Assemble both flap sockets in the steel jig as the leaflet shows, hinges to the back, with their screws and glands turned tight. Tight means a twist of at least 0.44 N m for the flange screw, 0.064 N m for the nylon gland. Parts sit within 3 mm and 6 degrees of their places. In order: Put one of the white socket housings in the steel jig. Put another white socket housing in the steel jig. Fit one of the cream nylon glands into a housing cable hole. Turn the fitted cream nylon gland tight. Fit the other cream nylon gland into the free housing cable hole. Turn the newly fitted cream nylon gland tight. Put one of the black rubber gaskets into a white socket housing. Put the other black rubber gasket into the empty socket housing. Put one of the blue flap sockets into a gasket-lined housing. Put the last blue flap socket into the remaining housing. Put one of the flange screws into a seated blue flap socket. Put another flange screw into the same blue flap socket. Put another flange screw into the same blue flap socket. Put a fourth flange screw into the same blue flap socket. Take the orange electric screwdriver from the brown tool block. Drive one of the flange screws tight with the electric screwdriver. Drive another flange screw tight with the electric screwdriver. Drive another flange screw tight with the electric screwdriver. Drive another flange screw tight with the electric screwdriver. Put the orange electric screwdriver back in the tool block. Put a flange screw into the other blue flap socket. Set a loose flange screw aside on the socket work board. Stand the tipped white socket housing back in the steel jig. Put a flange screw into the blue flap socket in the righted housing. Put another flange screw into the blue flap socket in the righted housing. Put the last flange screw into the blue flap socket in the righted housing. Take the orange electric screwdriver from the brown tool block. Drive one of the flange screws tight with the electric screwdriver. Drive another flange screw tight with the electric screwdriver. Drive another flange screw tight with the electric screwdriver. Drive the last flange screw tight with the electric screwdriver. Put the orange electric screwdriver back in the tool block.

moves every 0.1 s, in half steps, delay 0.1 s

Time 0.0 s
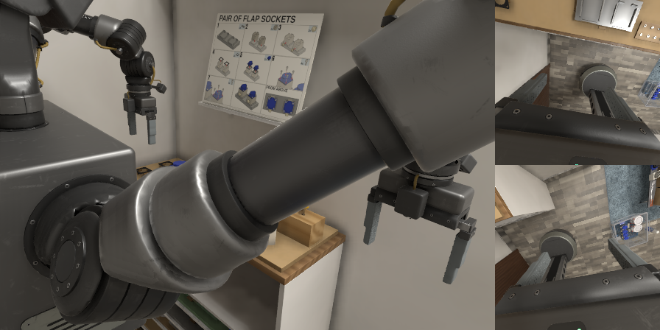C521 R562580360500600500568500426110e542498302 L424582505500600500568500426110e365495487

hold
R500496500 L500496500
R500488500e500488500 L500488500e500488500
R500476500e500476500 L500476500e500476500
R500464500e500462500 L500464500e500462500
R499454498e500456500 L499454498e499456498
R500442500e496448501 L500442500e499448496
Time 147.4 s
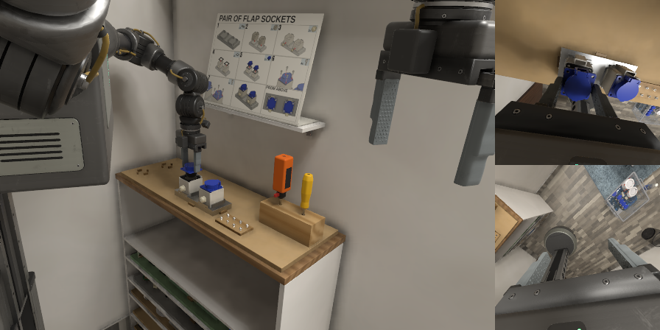C521 R544532335500600500532500405110e501450290 L456616532500600500572500430055e408519556

hold
hold
L502500499
hold
L499502498
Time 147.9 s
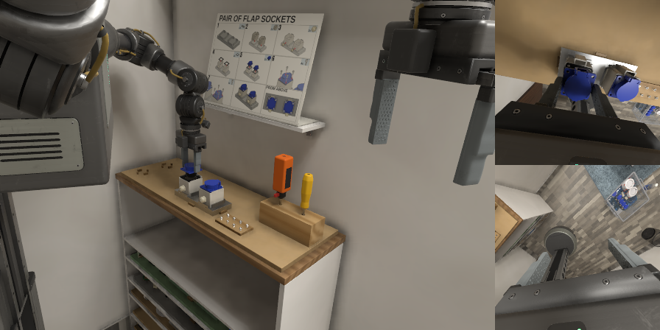C521 R544532335500600500532500405110e501450290 L456616532500600500572500430055e408519556

L496506498
L496510498
L499512498
L500512500
L500512500
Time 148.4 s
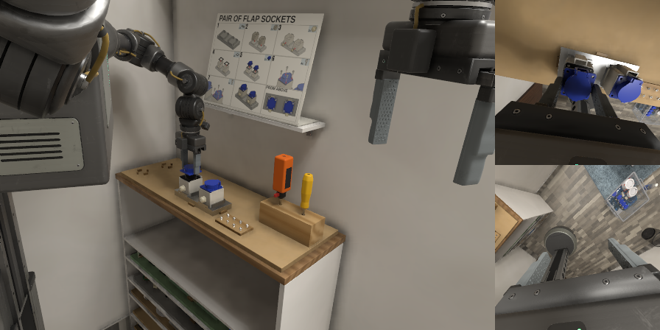C521 R544532335500600500532500405110e501450290 L456618532500600500572500430055e408520556

L500512500
L500512500
L500512500
L500512500
L500512500
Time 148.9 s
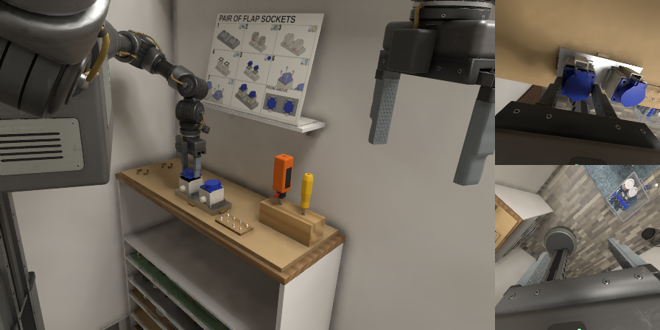C521 R544532335500600500532500405110e501450290 L456621532500600500572500430055e409521555

L500512500
L500508500
L499504498
hold
hold
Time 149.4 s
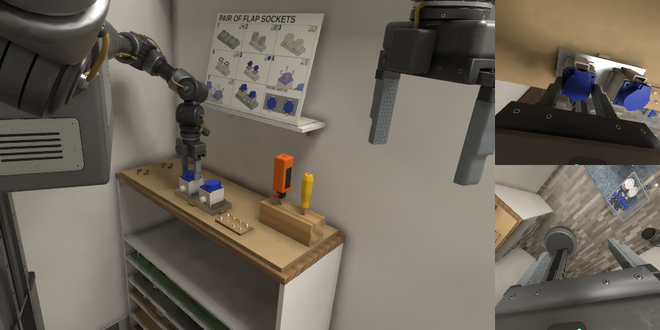C521 R544532335500600500532500405110e501450290 L456623532500600500572500430055e409522555

L502502499500500500500
hold
L500500500
hold
hold
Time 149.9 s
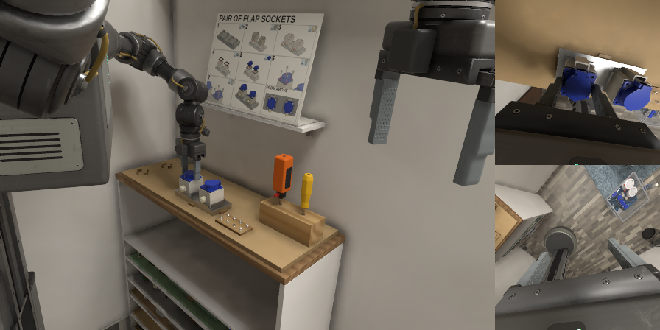C521 R544532335500600500532500405110e502450290 L456623532500600500572500430055e409522555

hold
hold
L500500500500500500513
hold
hold
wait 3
